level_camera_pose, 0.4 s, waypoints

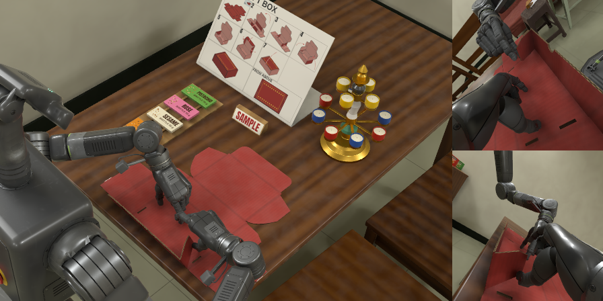R -37 1405 1067, -44 76 47, -52 -65 56, 46, tips 12 5 122, 15 89 123, 7 43 75, -10 40 66, -21 39 60. L -82 1450 1171, 0 100 2, -69 -1 73, 46, tips 15 -5 124, 15 -89 125, 6 -44 74, -10 -40 66, -21 -39 59. Base. Camera 1468, 3 72 69, 100 -5 0
R491851517456576547448435556046t500500500i500500500m500500500r500500500l500500500 L480863543500600502431499573046t500500500i500500500m500500500r500500500l500500500 B500500500

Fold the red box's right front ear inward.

R480854516449576540440435547045t501500500i500499500r500500501 L478865543497600504432495573044i502504501
